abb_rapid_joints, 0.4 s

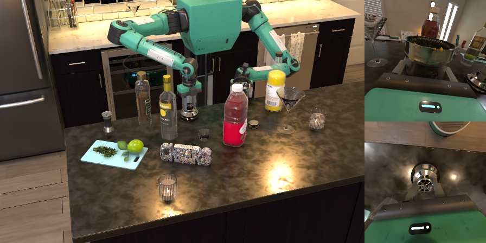R joints 109 58 -124 111 93 -71 42, 530 -327 61, -1 -1 -100, -15 99 0, 38. L joints 43 21 -74 110 -34 -50 -103, 603 -84 110, 87 -50 0, -50 -87 -1, 80. Torso joints 841. Base. Camera 2135 -982 1042, -80 31 -52, 37 93 -2
T_ROB_R: MoveAbsJ [108.8,57.8,-123.6,111.5,93.0,-70.6,41.5], vmax, fine, tool0;
T_ROB_R: g_MoveTo 38.3;
T_ROB_L: MoveAbsJ [43.1,21.3,-74.2,110.3,-34.2,-49.7,-103.4], vmax, fine, tool0;
T_ROB_L: g_MoveTo 79.7;
Set_torso [840.6];
Set_base [0.0,0.0,0.0];

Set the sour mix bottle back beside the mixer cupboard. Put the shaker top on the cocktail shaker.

T_ROB_R: MoveAbsJ [114.2,55.6,-120.7,109.9,99.7,-76.0,43.4], vmax, fine, tool0;
T_ROB_R: g_MoveTo 1.2;
T_ROB_L: MoveAbsJ [43.0,21.4,-74.1,110.3,-34.4,-49.6,-103.2], vmax, fine, tool0;
T_ROB_L: g_MoveTo 69.9;
